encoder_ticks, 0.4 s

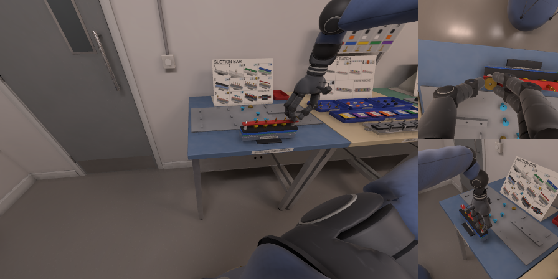R joints 16 128 -16 119 -74 32 43, 441 -669 108, -1 0 -100, 35 94 -1, 16, tips 0 -19 176, 15 17 178, -15 22 178. Torso joints 459. Base. Camera 126 -48 428, 69 -36 -63, -47 -88 -1
2228,3504,1860,3404,1210,2416,2539,16,0,-19,176,15,17,178,-15,22,178,459,0,0,2048

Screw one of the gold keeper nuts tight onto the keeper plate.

2236,3487,1867,3402,1190,2409,3016,1,0,-11,173,15,10,175,-15,12,175,459,0,0,2048
